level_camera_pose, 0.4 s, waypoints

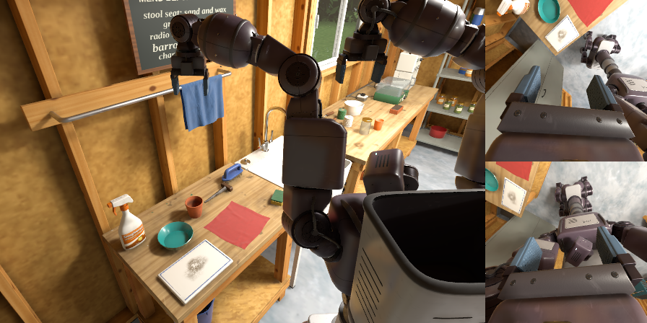R 326 220 794, 0 100 0, 100 0 5, 94. L -159 273 848, -2 100 1, 100 2 -1, 80. Camera 1878, 0 53 85, 100 0 0
R582555449500600500600500505094 L460568462498600501600502499080

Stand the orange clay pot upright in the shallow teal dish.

R582555448 L457598475494600502600506493072
